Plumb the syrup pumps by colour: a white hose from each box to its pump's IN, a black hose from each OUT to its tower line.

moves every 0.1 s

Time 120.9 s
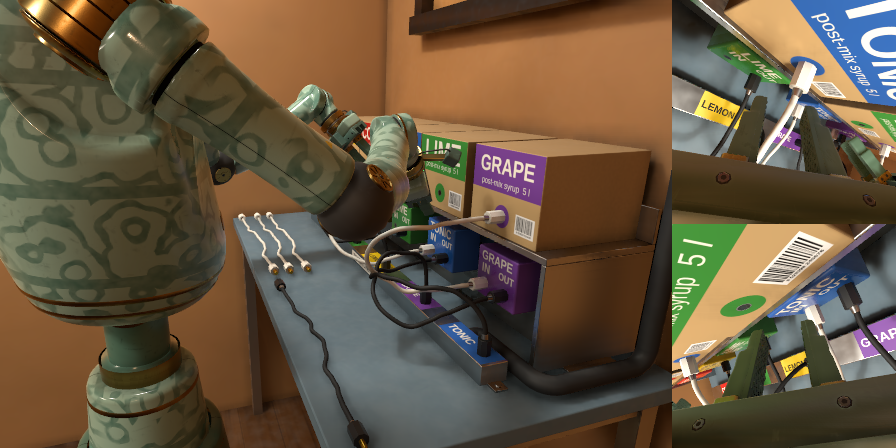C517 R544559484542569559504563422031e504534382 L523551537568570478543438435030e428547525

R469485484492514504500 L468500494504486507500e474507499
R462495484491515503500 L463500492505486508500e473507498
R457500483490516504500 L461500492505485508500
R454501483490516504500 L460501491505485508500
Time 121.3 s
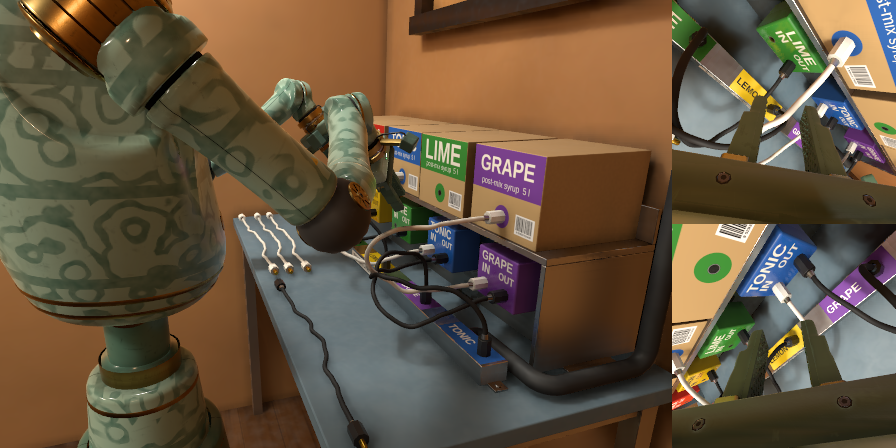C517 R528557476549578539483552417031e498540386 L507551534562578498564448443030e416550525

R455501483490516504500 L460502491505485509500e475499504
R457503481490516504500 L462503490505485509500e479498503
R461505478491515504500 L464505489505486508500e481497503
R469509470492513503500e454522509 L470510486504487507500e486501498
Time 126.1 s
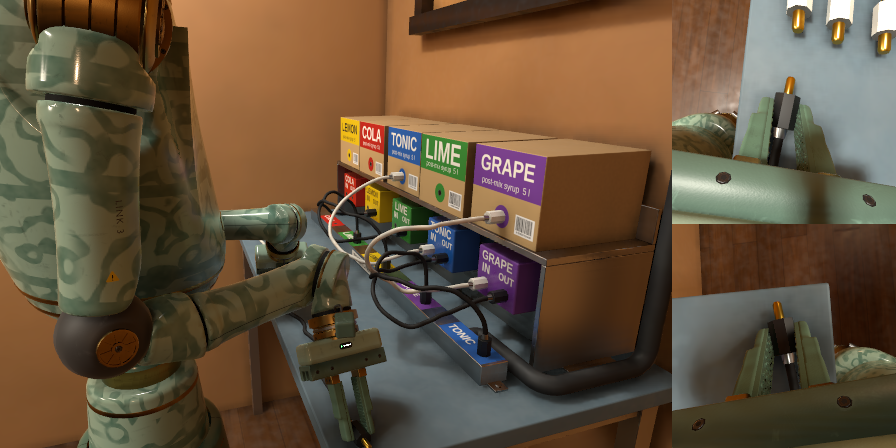C517 R506613379522585452409500458020e439563358 L467613498488585552598500522020e401563477

R500492501500499500500e500499498 L500492499500501500500e498499502
R500483503500497500500e498499499 L501482498500503500500
R501471506500493500500e496500503 L504471497500507500500
R503462510500490500500e496501507 L508462497500511500500
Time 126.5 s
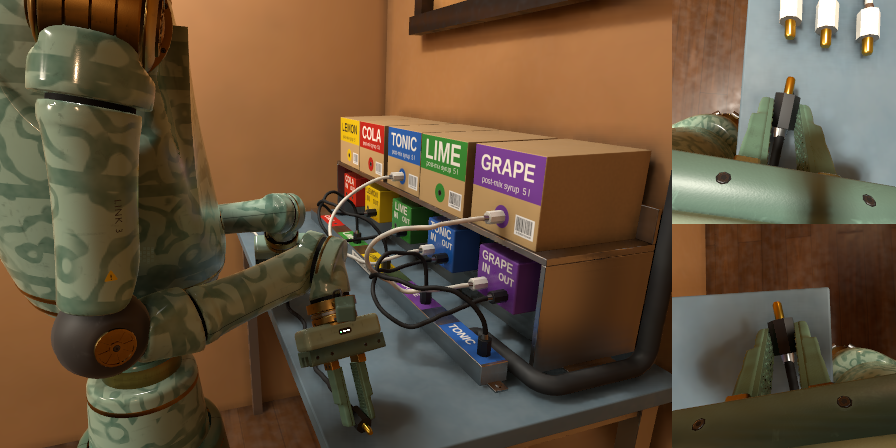C517 R507608380523585453411500455020e438563358 L467608498490585552598500518020e401563476

R511460514499488500500e504501510 L516461501500513500500
R520464517499486500500 L524464508500515500500
R528469519500486500500 L530468515500515501500
R530474519500487500500 L532473517500514501500
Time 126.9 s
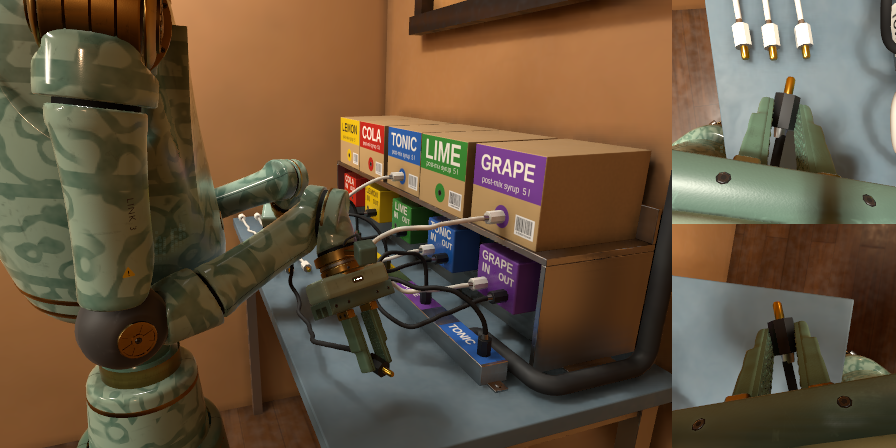C517 R513592386532585458421500438020e443563363 L476592500501585553600500497020e407563478

R525480515500490500500 L526480514500511500500
R516487509500493499500 L517487510501508499500e513500515
R508493504 L508493505e507500511
L502497501
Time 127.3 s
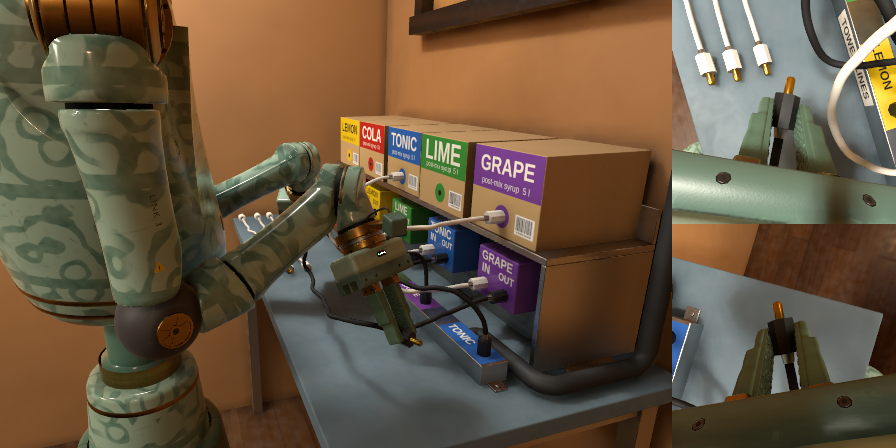C517 R522584392538585463430500428020e450564367 L486584505509585552598500483019e413564483

L500499500500500500500
hold
hold
hold
B500501500
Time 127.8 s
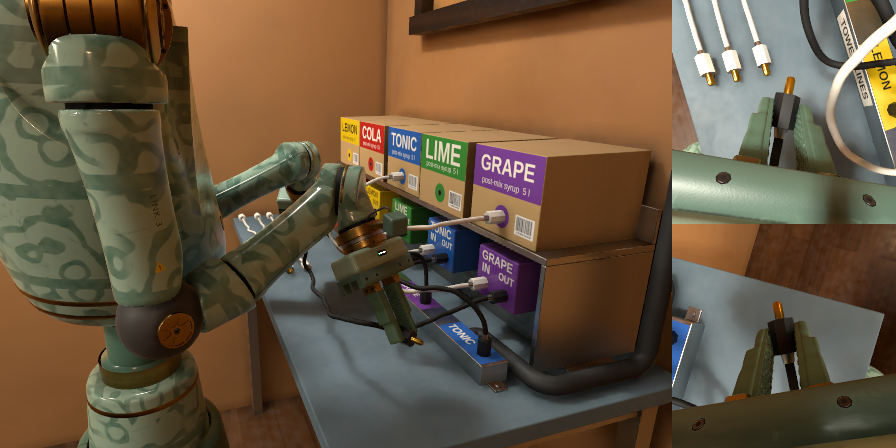C517 R522584392538585463430500428020e450564367 L486584505509585552598500482019e413564483

B500504500
B499509500
R499499501 B498514500
B498519500
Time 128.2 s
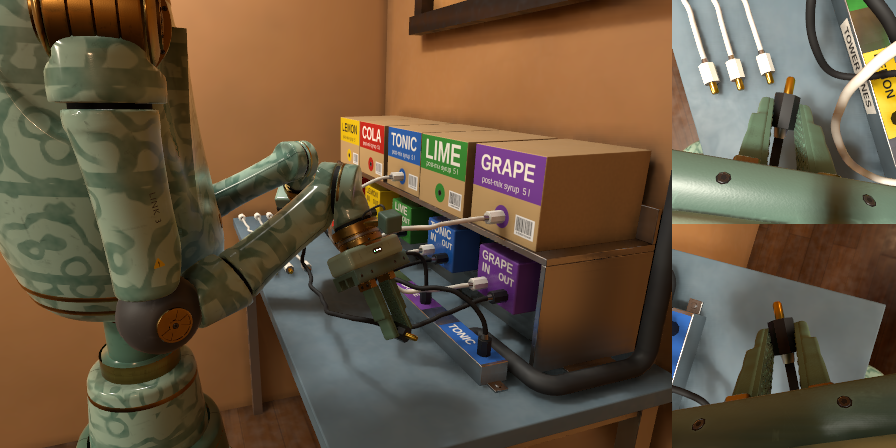C517 R520584396538585463430500428020e449564370 L484584509509585553598500483019e412564486

B498524500
B497528500
B496532500
B496535500
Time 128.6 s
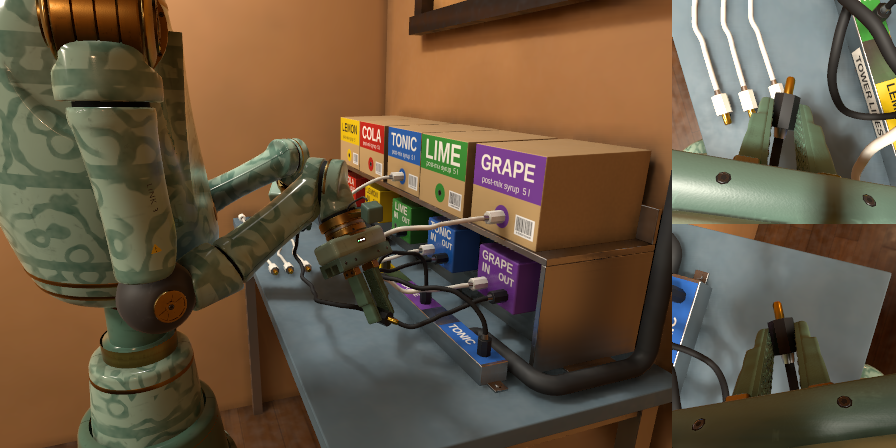C517 R515584407538585463430500428020e444564381 L479584521509585553598500483019e407564497

B496539500
B495542500
B495546500
B495548499
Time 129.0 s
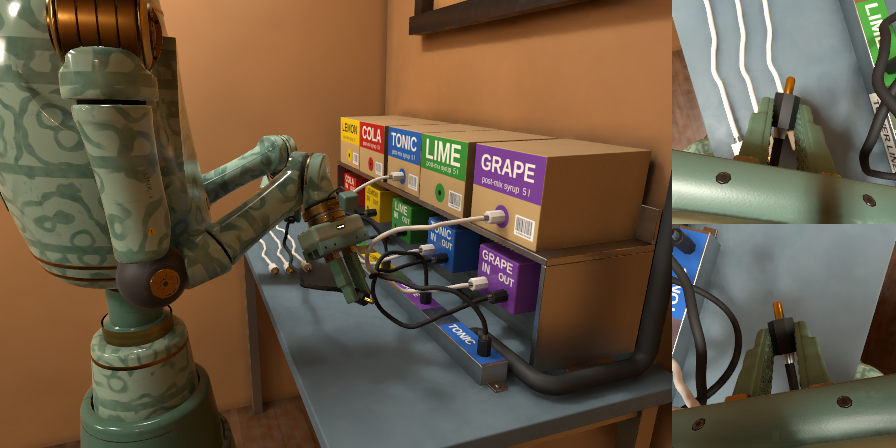C517 R507584425538585463430500428020e436564398 L471584538509585553598500483019e399564514

B495550499
B494552500
B494553500
B494555500
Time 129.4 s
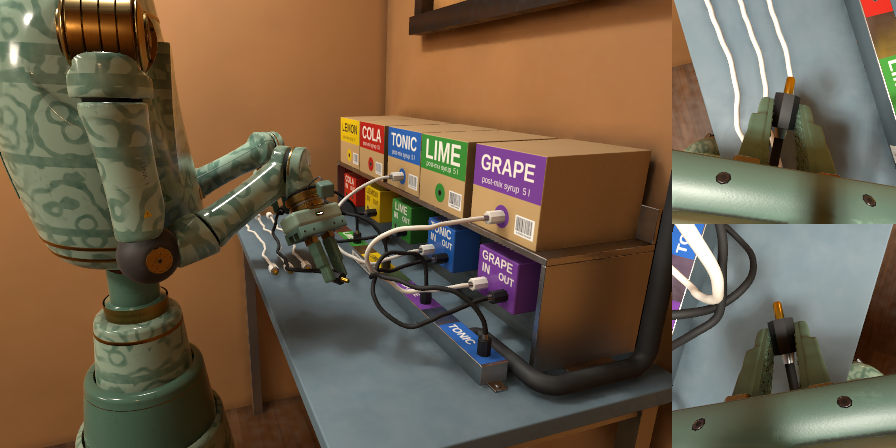C517 R498584445538585463430500428020e427564419 L462584559509585553598500482019e390564535

B494554500
B494554500
B494554500
B494553500
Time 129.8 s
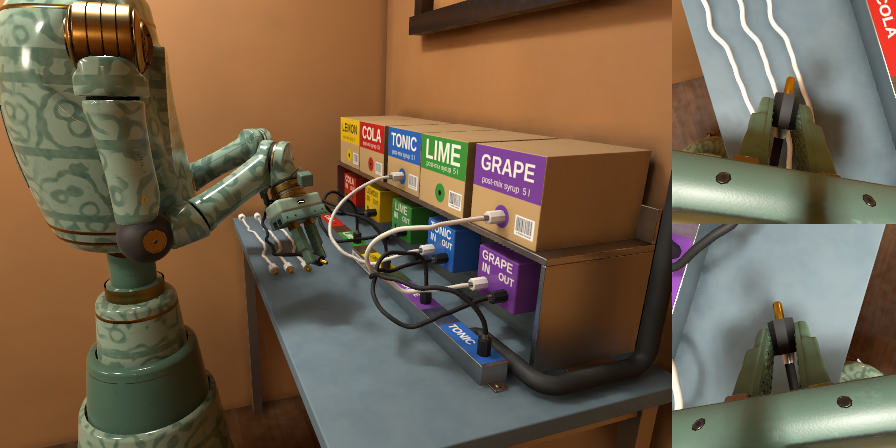C517 R489584467538585463430500428020e418564440 L452584581509585552598500482019e381564556

B495552500
B495550500
B495547499
B495545499
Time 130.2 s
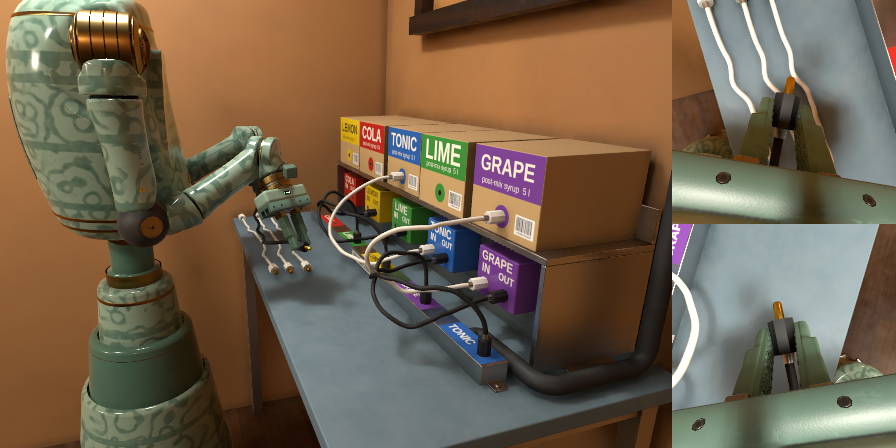C517 R481584485538585463430500429020e409564461 L445584599509585552598500482019e372564577

B496541500
B496539500
B496535500
B496532500
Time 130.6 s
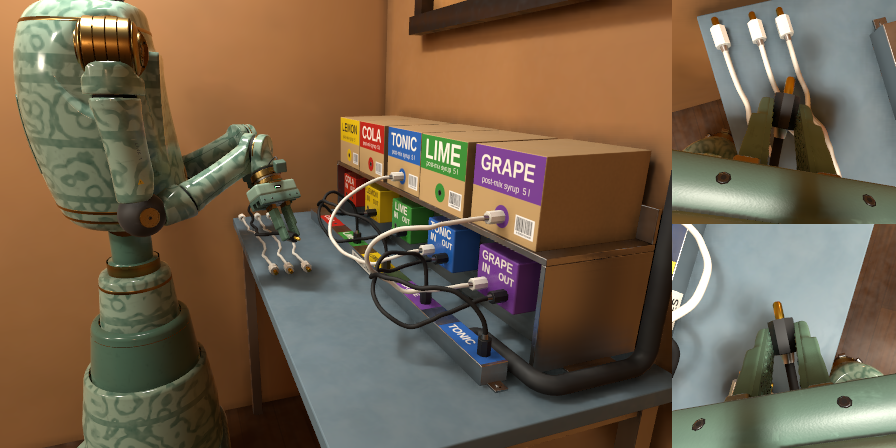C517 R474584500538585463430500429020e402564476 L438584614509585552598500482019e365564592

L500499499 B497527500
B498522500
B498518500
B498513500
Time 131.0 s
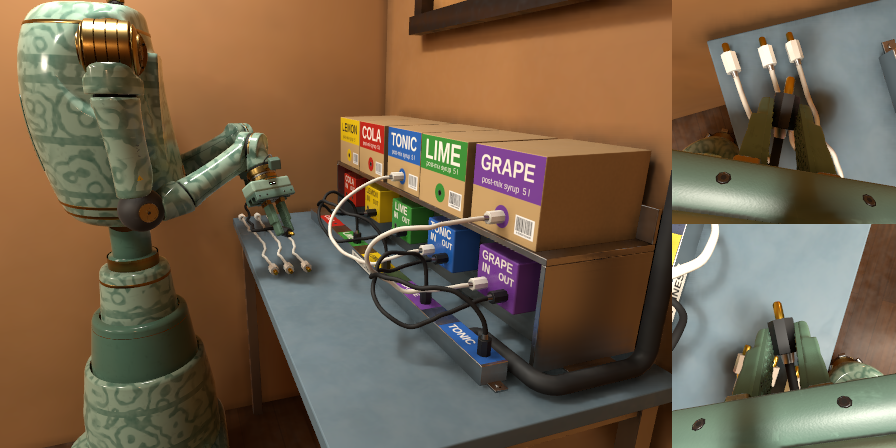C517 R470584510538585463430500429020e398564485 L434584624509585552598500482019e361564601

B499508500
B500504500
hold
hold
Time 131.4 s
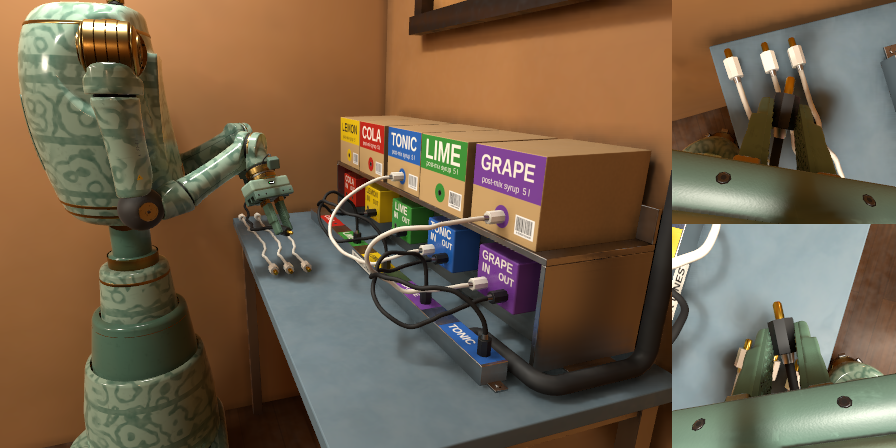C517 R469584512538585463430500429020e397564488 L433584626509585552598500482019e360564604

hold
hold
B502498500
B508493501
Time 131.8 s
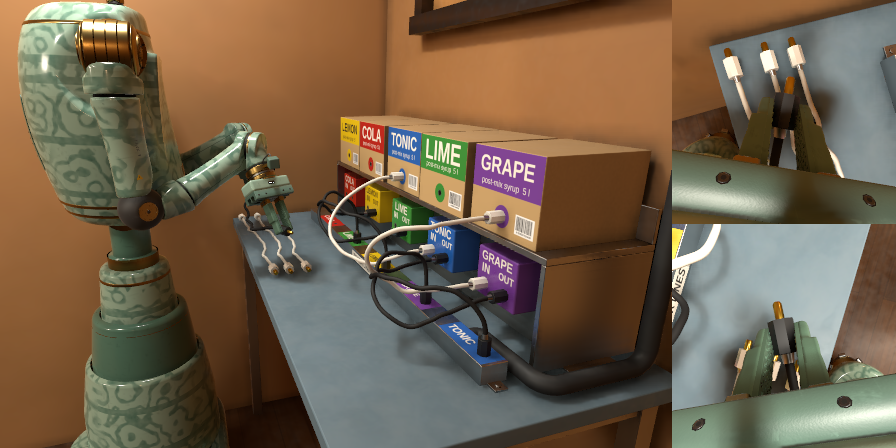C517 R469584512538585463430500429020e397564487 L433584625510585552598500482019e361564603

B514486502
B518483502
B516485502
B508492501
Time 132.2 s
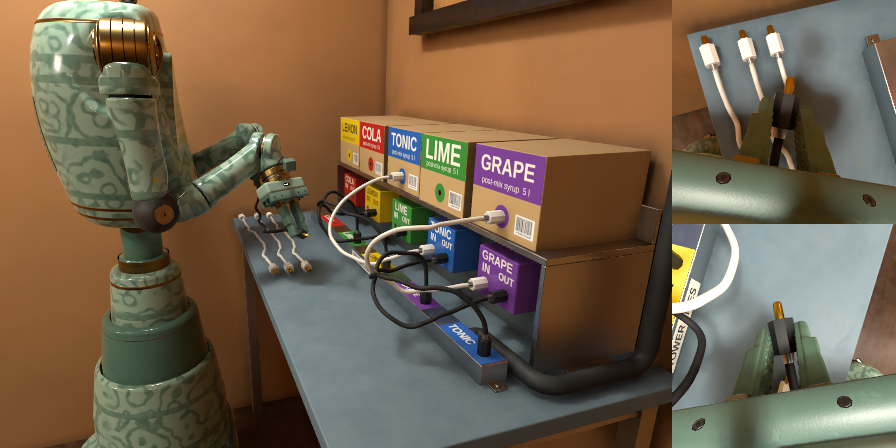C517 R479585508538585463430500428020e406564484 L442584621509585553599501483019e369564599

hold
hold
hold
hold
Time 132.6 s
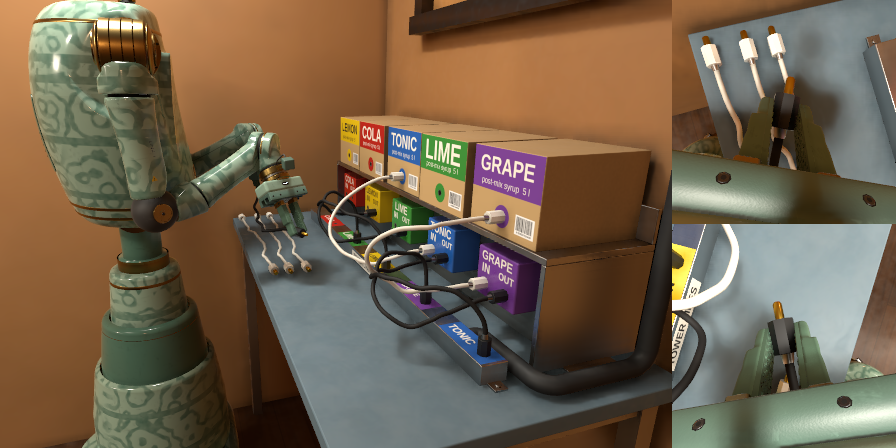C517 R478584508538585463431500428020e406564483 L441584622509585552599500483019e369564599

hold
hold
hold
hold
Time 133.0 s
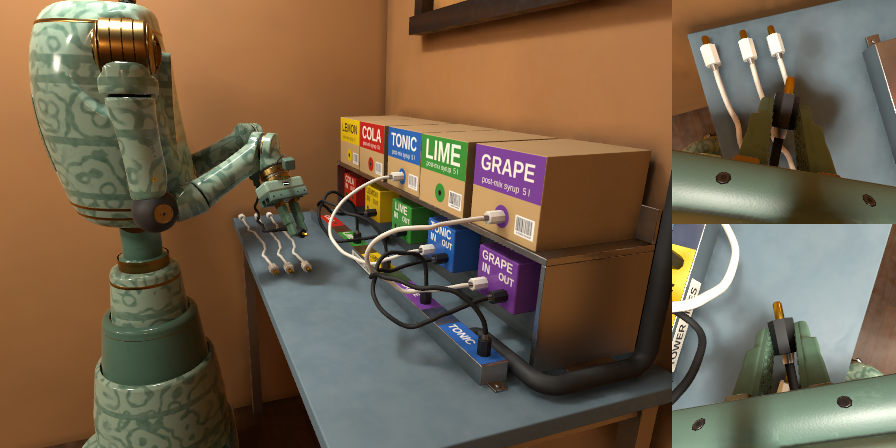C517 R478584508538585463430500428020e406564483 L441584622509585552599500483019e369564599

hold
hold
Re508499491
Re514499485
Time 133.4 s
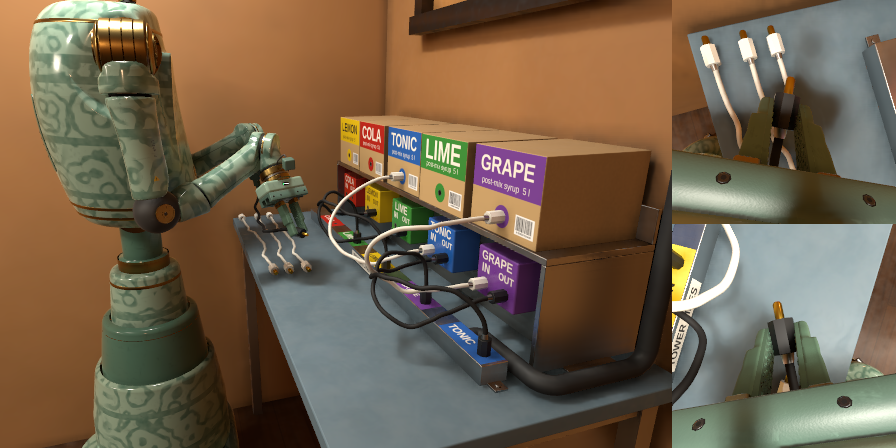C517 R478584508539585463430500428020e407563482 L441584622509585552599500483019e369563599

Re515498484
R500499504502501501500e511498494 L502499499500501500500
R499499511505502502500e506499504 L503497497500503500500
R497500521509503504500e501501517 L506496495500507500500
